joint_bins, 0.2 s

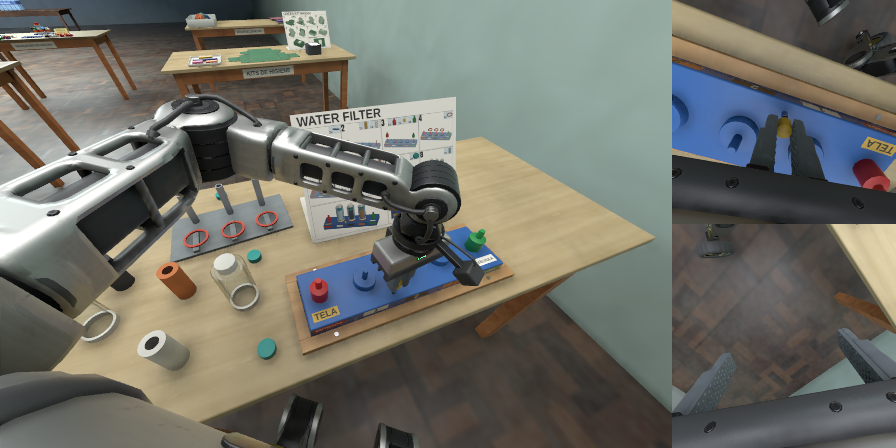R joints 138 90 -119 112 -83 107 -72, 330 -431 228, 1 0 -100, 100 9 1, 110. L joints 87 10 -98 99 -94 82 -49, 365 -33 78, 0 0 -100, -65 76 0, 15. Torso joints 349. Base. Head 15 46. Camera 118 21 463, 67 18 -72, 26 -97 0

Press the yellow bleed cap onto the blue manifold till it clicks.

128 128 128 128 128 128 128 255 128 128 128 128 128 128 128 0 128 128 128 128 128 128
